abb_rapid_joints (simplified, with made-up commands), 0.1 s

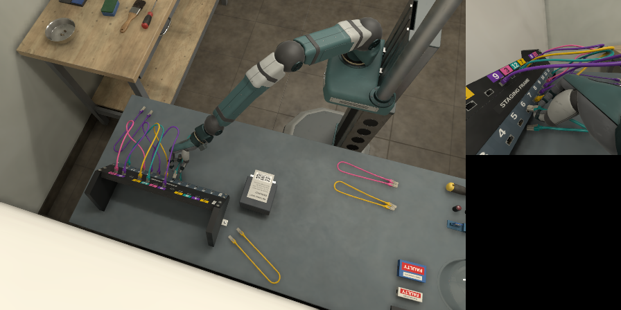R joints -45 69 60 -9 60, 613 614 920, 0 75 -67, 100 3 3, 2, tips 15 35 124, 16 59 125, 6 45 64. Torso joints 674. Base. Camera 220 932 2090, 16 -35 -93, -95 -30 -5
MoveAbsJ [-45.4,69.4,60.4,-8.7,60.3], v10, fine, tool0;
g_MoveTo 1.7;
Set_thumb [15.3,35.5,123.7];
Set_index [16.2,59.2,124.9];
Set_middle [6.3,45.1,63.6];
Set_torso [674.2];
Set_base [0.0,0.0,0.0];

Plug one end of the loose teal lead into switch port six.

MoveAbsJ [-45.4,70.3,53.9,4.0,58.7], v600, fine, tool0;
g_MoveTo 0.0;
Set_thumb [15.5,40.4,122.2];
Set_index [16.6,52.9,123.0];
Set_middle [6.3,45.1,63.8];
Set_base [-0.2,0.0,0.0];
